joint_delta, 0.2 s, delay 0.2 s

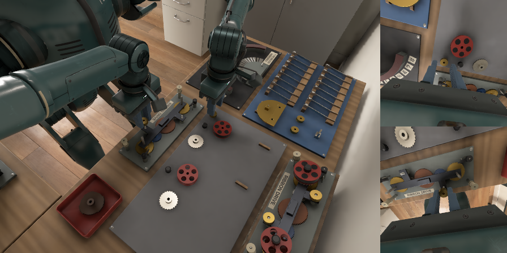R joints 115 24 -106 125 -73 73 -84, 303 -47 59, -1 0 -100, 0 -100 0, 20. L joints 91 35 -88 107 92 -93 72, 427 113 43, 0 1 -100, -1 -100 -1, 32. Torso joints 264. Base. Camera 604 -290 550, -31 49 -81, 82 57 2

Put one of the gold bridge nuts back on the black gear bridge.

R492500494501488494502480 L501499500501500500502499 B500500500
